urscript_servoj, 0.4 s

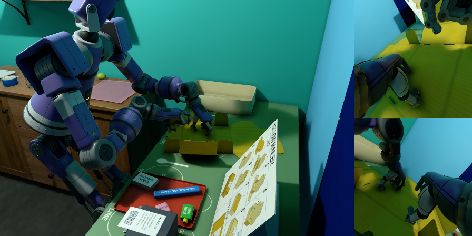R joints 55 18 -78 119 -28 -77 66, 423 91 839, 46 15 -88, 83 27 48, 33, tips 15 14 109, 15 80 110, 6 43 74, -10 40 66. L joints 38 34 -18 104 44 -64 -3, 490 186 762, -4 -9 -100, -89 46 0, 33, tips 15 -14 109, 15 -80 110, 6 -44 74, -10 -40 66. Torso joints 413. Base. Camera 679 -955 1461, -23 85 -47, 97 25 -2
servoj([0.9623, 0.3154, -1.3594, 2.0837, -0.4937, -1.3499, 1.1604]) # right
rq_move(168) # right
set_thumb([0.015, 0.014, 0.109]) # right
set_index([0.015, 0.080, 0.110]) # right
set_middle([0.006, 0.043, 0.074]) # right
set_ring([-0.010, 0.040, 0.066]) # right
servoj([0.6549, 0.6012, -0.3125, 1.8180, 0.7738, -1.1210, -0.0591]) # left
rq_move(168) # left
set_thumb([0.015, -0.014, 0.109]) # left
set_index([0.015, -0.080, 0.110]) # left
set_middle([0.006, -0.044, 0.074]) # left
set_ring([-0.010, -0.040, 0.066]) # left
set_torso([0.413])
set_base([0.000, 0.000, 0.0000])

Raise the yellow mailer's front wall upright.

servoj([1.0033, 0.2832, -1.3063, 2.0237, -0.3198, -1.3665, 1.1013]) # right
rq_move(166) # right
set_middle([0.006, 0.044, 0.074]) # right
set_ring([-0.010, 0.041, 0.065]) # right
servoj([0.6422, 0.5985, -0.3132, 1.8126, 0.7713, -1.1076, -0.0632]) # left
rq_move(151) # left
set_thumb([0.018, -0.008, 0.112]) # left
set_index([0.015, -0.081, 0.110]) # left
set_torso([0.412])
